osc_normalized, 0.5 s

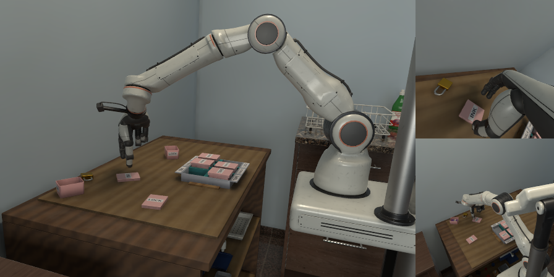R 775 21 88, 0 0 -100, 61 -79 0, 75, tips 21 19 177, 33 114 178, 9 115 178, -14 57 94, -30 55 84. Base. Camera 153 1012 459, 30 -92 -25, -95 -32 4

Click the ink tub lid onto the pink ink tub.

[-0.009, 0.017, -0.138, 0.000, 0.000, 0.000, -0.10, 0.000, 0.000, 0.000, 0.000, 0.000, 0.000, 0.000, 0.000, 0.000, 0.000, 0.000, 0.000, 0.000, 0.000, 0.000, 0.000, 0.000, 0.000]
